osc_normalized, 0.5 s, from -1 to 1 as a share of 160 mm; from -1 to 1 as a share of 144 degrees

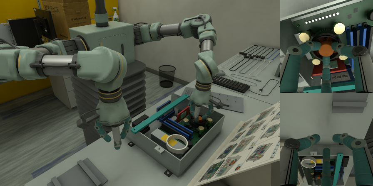R 489 -304 188, 0 0 -100, -87 49 0, 32, tips 0 -24 147, 21 12 147, -21 12 147. L 549 96 76, 2 0 -100, 27 -96 0, 25, tips 0 21 145, 19 -11 146, -17 -10 145. Base. Camera 833 -525 587, -62 59 -51, 70 72 -2

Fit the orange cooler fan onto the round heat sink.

[0.000, 0.000, 0.000, 0.000, 0.000, 0.000, 0.55, 0.000, 0.000, 0.000, 0.000, 0.000, 0.000, 0.000, 0.000, 0.000, 0.002, -0.002, -0.069, 0.000, 0.000, 0.000, 0.67, 0.000, -0.041, -0.040, -0.038, 0.025, -0.057, 0.038, 0.025, -0.059, 0.000, 0.000, 0.000]
